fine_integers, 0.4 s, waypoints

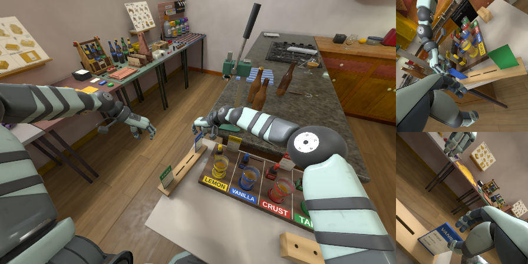R 601 121 139, 5 11 -99, 37 92 12, 25, tips 12 20 104, 20 58 105, 5 58 105, -8 34 55. L 488 330 187, -1 0 -100, -35 94 0, 37, tips 13 -15 104, 20 -64 105, 5 -64 105, -9 -34 55. Base. Camera 134 20 641, 68 15 -71, 22 -98 0
60137,12116,13863,5979,30549,1831,2492,1223,2047,10433,1955,5803,10548,496,5794,10508,-838,3362,5536,48821,32981,18741,5519,-30867,-31,3699,1270,-1454,10444,1976,-6428,10525,486,-6397,10498,-850,-3413,5495,0,0,0

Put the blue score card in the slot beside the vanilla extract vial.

60122,12173,12314,5974,30550,1838,1004,1227,2723,10435,1957,4845,10554,496,4931,10515,-842,3340,5460,48844,32985,18725,5519,-30866,-41,3709,1319,-1478,10445,1945,-6412,10554,479,-6322,10497,-849,-3423,5462,-14,-18,-3
